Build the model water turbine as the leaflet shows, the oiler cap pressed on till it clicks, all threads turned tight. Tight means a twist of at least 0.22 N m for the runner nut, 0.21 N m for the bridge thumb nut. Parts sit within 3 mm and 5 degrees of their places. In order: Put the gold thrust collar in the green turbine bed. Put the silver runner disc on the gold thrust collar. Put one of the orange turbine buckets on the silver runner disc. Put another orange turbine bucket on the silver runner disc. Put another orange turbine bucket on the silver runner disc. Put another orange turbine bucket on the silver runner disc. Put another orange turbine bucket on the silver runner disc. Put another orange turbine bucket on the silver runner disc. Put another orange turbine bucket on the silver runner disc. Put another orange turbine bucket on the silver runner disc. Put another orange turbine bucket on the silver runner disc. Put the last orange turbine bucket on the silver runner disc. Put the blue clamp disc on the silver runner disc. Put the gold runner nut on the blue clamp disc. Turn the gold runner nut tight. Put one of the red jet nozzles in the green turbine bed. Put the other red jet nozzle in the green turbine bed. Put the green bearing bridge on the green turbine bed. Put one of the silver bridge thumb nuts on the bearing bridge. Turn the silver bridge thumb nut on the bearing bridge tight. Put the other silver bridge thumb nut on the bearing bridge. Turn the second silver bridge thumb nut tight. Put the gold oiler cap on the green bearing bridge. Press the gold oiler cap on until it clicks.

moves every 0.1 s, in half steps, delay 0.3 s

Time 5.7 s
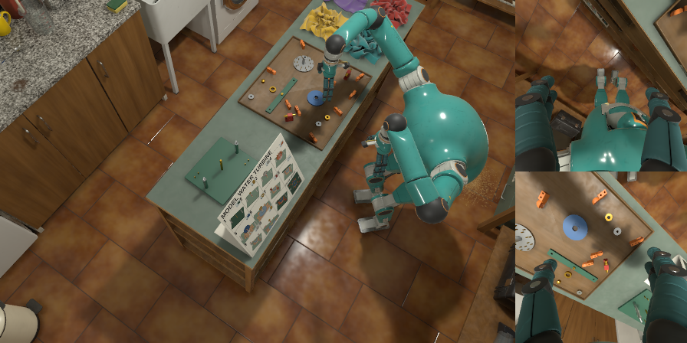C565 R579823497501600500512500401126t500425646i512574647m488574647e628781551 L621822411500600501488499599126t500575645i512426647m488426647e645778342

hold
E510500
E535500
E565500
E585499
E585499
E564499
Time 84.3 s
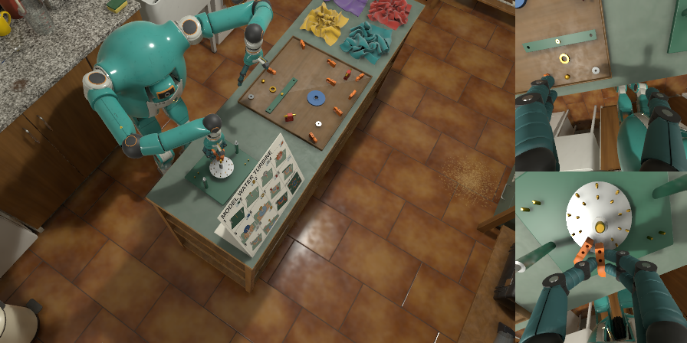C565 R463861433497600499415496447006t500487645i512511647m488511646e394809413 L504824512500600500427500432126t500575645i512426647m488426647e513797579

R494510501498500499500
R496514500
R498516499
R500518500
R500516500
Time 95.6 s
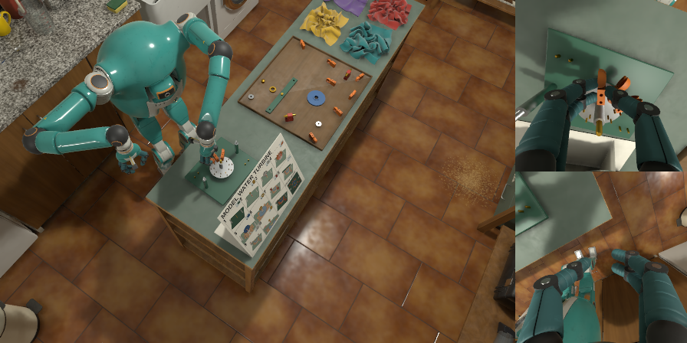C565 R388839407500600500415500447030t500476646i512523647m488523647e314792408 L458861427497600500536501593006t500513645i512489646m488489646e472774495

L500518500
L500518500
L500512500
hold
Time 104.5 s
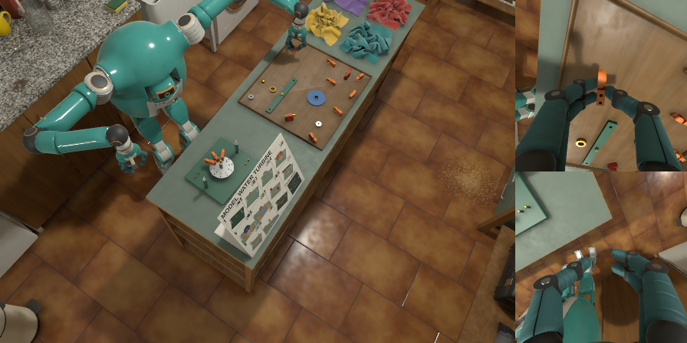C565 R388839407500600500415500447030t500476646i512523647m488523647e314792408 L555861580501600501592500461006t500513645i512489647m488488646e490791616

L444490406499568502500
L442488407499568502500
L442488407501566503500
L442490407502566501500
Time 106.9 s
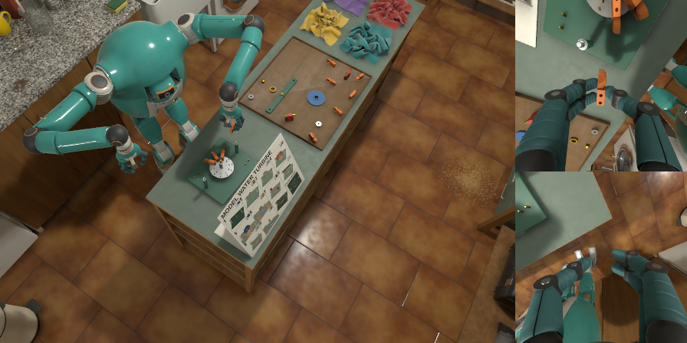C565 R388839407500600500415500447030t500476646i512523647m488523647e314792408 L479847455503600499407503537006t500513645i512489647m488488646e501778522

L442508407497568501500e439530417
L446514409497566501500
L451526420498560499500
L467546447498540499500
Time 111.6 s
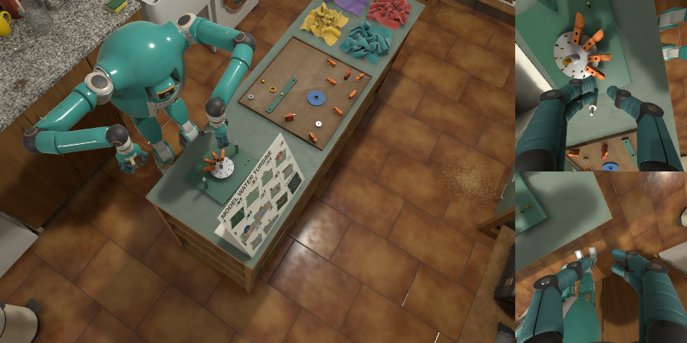C565 R388839407500600500415500447030t500476646i512523647m488523647e314792408 L473845445501600496449504586016t500517645i512484647m488484647e500780519

L555498596502472501500e529492601
L556500599502472501500e524500600
L557500597502472501500e515500604
L555502596502472501500
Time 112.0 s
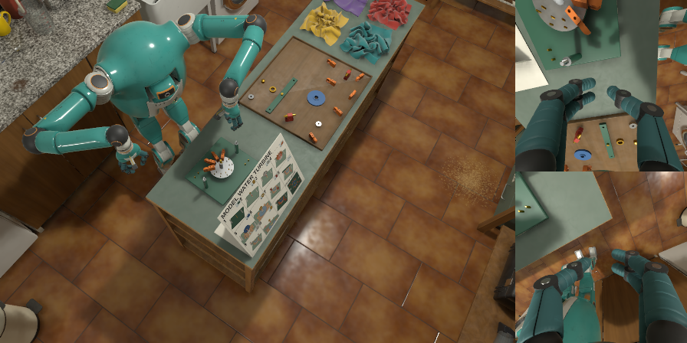C565 R388839407500600500415500447030t500476646i512523647m488523647e314792408 L485844466502600497432503573016t500517645i512484647m488484647e508777541

L555500596503472499500
L555498596503472499500
L555500596502472501500
L555500596502472501500
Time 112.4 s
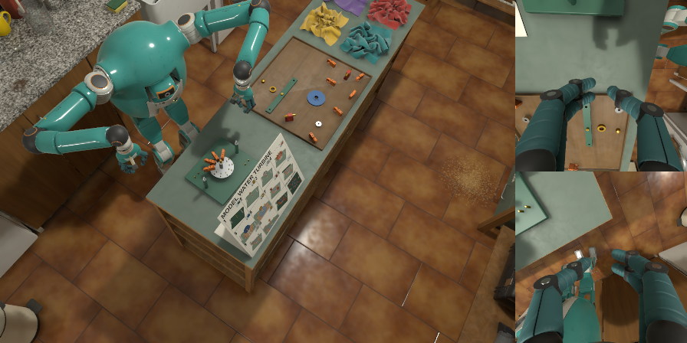C565 R388839407500600500415500447030t500476646i512523647m488523647e314792408 L497844488502600498417503556016t500517645i512484647m488484647e510778565

L555500596500472500500
L554500595500472500500
L555498593502472501500
L556498594502472501500
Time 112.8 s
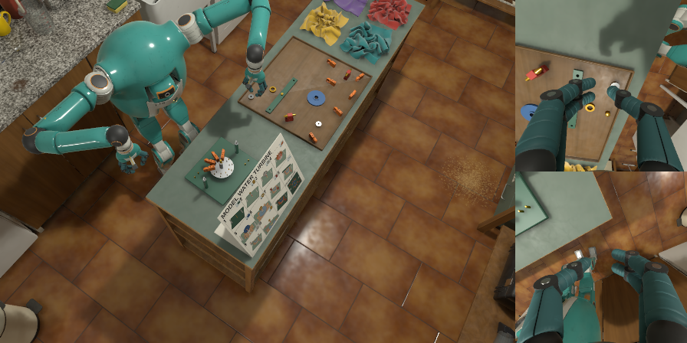C565 R388839407500600500415500447030t500476646i512523647m488523647e314792408 L510844509502600499407502537016t500517645i512484647m488484647e506782588

L555500593502472501500
L556500594501472498500
L555500596501472498500e464518553
L555500596502472501500e467518545
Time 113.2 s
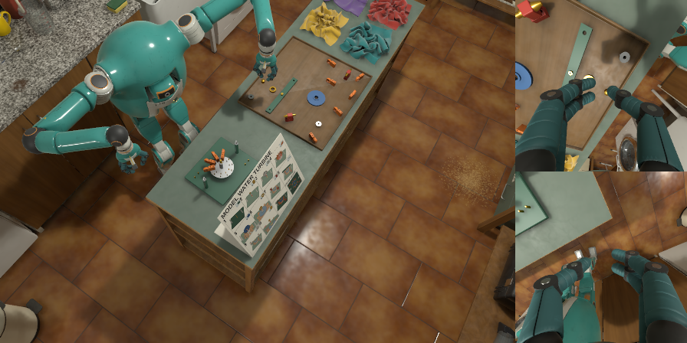C565 R388839407500600500415500447030t500476646i512523647m488523647e314792408 L522844531501600499401501516016t500517645i512484647m488484647e498785604

L556500594500472500500
L555500596502472501500
L555498596500472500500
L556500594500472500500
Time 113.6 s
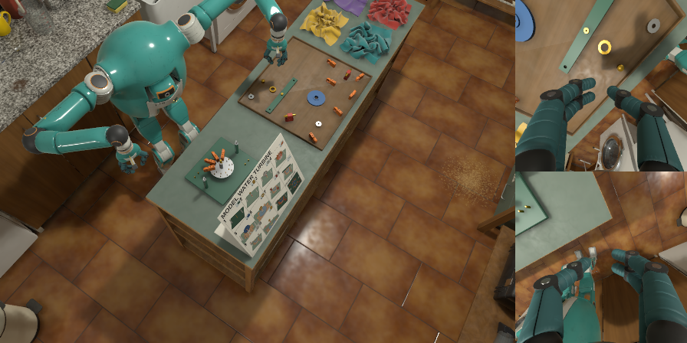C565 R388839407500600500415500447030t500476646i512523647m488523647e314792408 L534844552501600500400501495016t500517645i512484647m488484647e490788615

L556500594501472498500e491506511
L556500594503472499500e497508505
L555500596500472500500
L555500596500472500500
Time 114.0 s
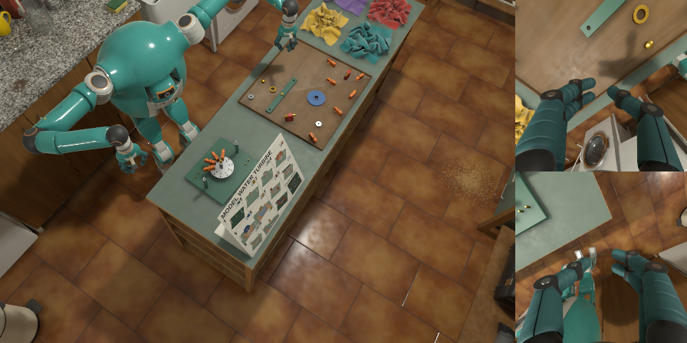C565 R388839407500600500415500447030t500476646i512523647m488523647e314792408 L546844574500600500404500473016t500517645i512484647m488484647e486789619

L556498594501472498500
L558500593503472499500
L552500590502474501500
L546500574500478500500
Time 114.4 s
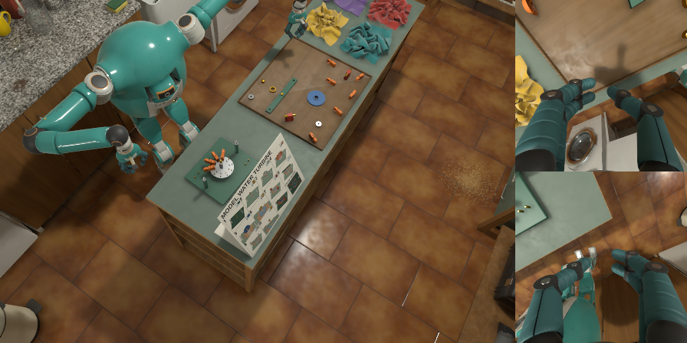C565 R388839407500600500415500447030t500476646i512523647m488523647e314792408 L559844595500600499412500453016t500517645i512484647m488484647e488789617

L534500555501484498500
L518500528501492498500
hold
hold
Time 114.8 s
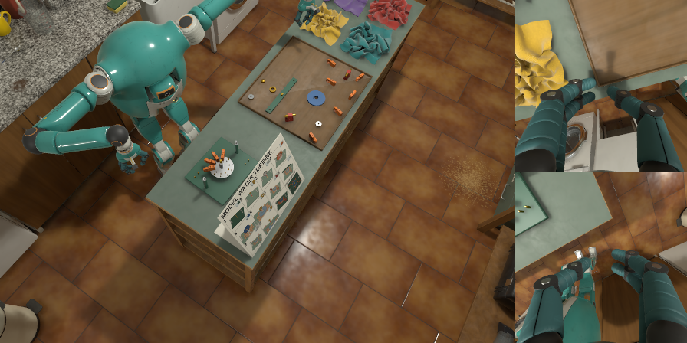C565 R388839407500600500415500447030t500476646i512523647m488523647e314792408 L569843613499600499422499438016t500517645i512484647m488484647e495788609

L500500500
hold
B499502498
B497506494
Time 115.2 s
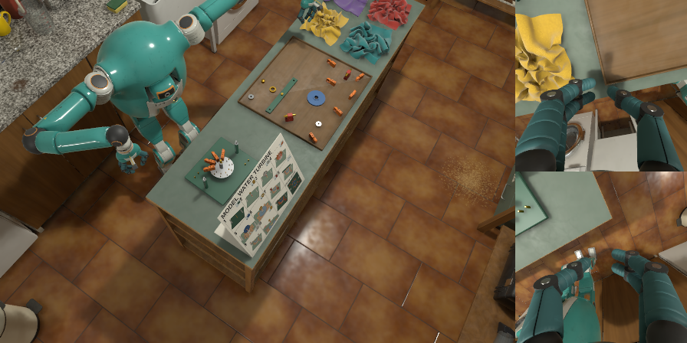C565 R388839407500600500415500447030t500476646i512523647m488523647e314792408 L570843616500600500423500436016t500517645i512484647m488484647e496788608

B496510489
B494514485
B492517481
B491521477
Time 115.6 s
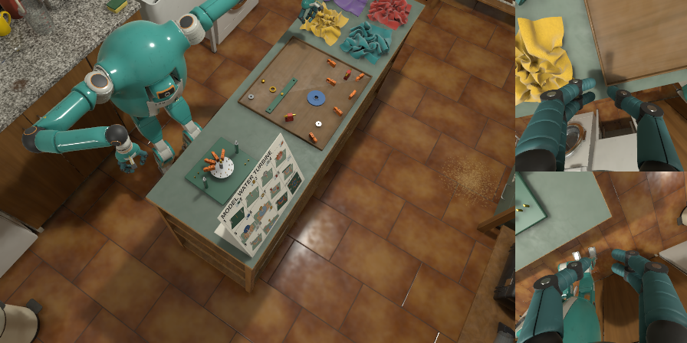C565 R387839409500600500414500449030t500476646i512523647m488523647e313792412 L573843614500600500422500437016t500517645i512484647m488484647e498788609

B490524474
B488527471
B487530468
B487532465
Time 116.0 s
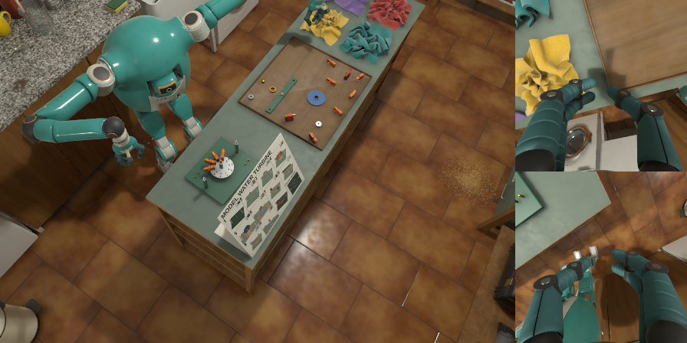C565 R383839418500600500411500455030t500476646i512523647m488523647e309792425 L582843610500600500418500443016t500517645i512484647m488484647e507788609

B486534462
B485536461
B484537459
B484537459
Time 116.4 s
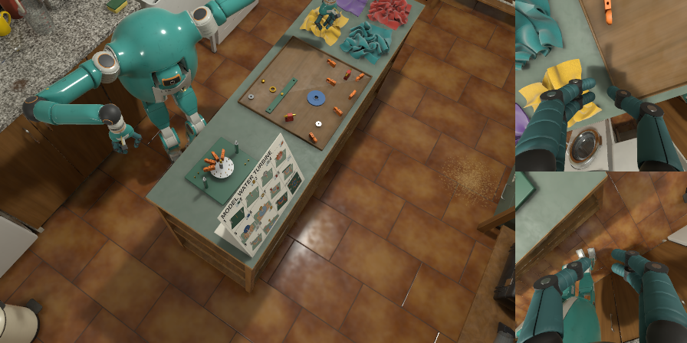C565 R377839432500600500406500465030t500476646i512523647m488523647e305792447 L596843602500600500412500452016t500517645i512484647m488484647e522788609

B484539458
B485538459
B485538458
B485537459
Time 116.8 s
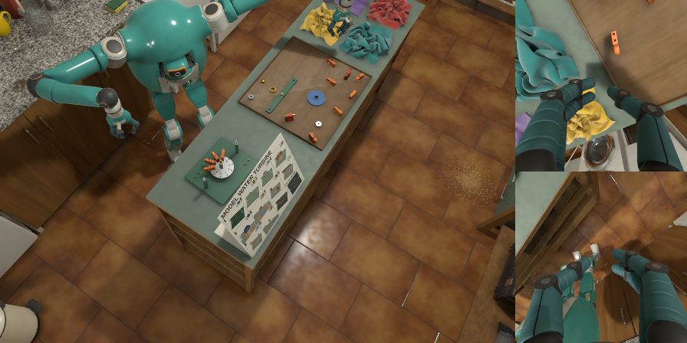C565 R373839450500600500403500477030t500476646i512523647m488523647e303792474 L611843591500600500407500463016t500517645i512484647m488484647e538788607

B485536461
B485534464
B486532465
B487529467
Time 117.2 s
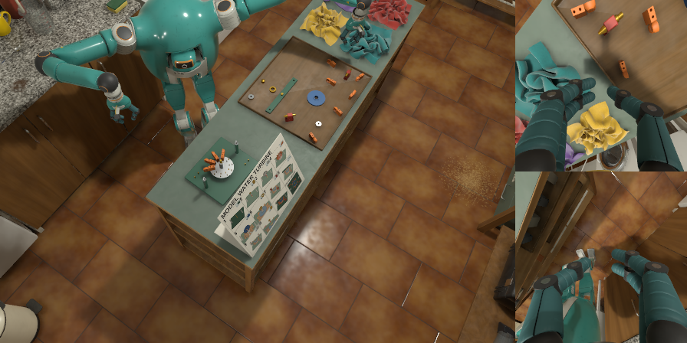C565 R371839467500600500401500489030t500476646i512523647m488523647e305792500 L625843577500600500403500475016t500517645i512484647m488484647e555788602

B489526471
B490524475
B491521478
B493516481
